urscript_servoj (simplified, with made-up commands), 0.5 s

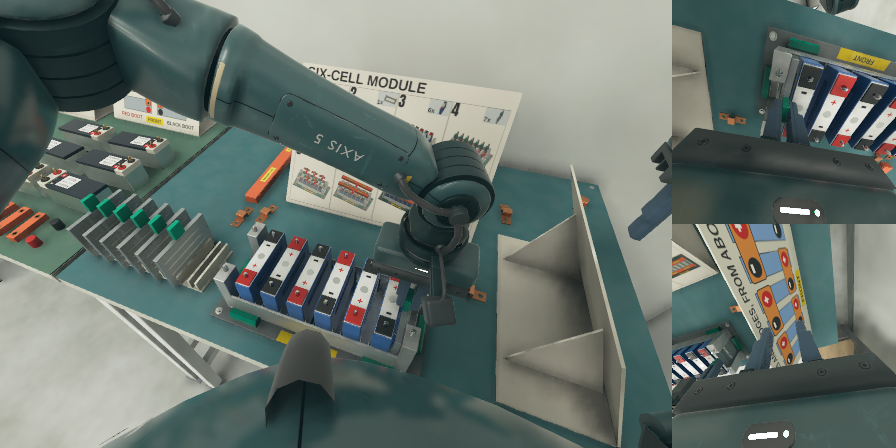R joints 97 93 -75 124 -78 108 -117, 302 -401 232, 0 0 -100, -49 -87 0, 33. L joints 112 -12 -111 96 -69 63 74, 308 -126 111, 1 -1 -100, 43 90 0, 8. Torso joints 404. Base. Head -5 47. Camera 108 -7 491, 68 -6 -73, -8 -100 0
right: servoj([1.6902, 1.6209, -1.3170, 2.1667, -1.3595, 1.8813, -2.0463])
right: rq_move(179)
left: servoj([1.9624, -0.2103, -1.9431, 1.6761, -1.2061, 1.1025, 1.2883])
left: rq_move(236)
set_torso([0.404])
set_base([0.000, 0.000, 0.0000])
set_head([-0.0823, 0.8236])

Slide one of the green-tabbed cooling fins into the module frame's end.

right: servoj([1.6907, 1.6209, -1.3163, 2.1667, -1.3589, 1.8822, -2.0461])
left: servoj([1.9653, -0.2130, -1.9481, 1.6839, -1.2175, 1.0934, 1.3004])
left: rq_move(200)
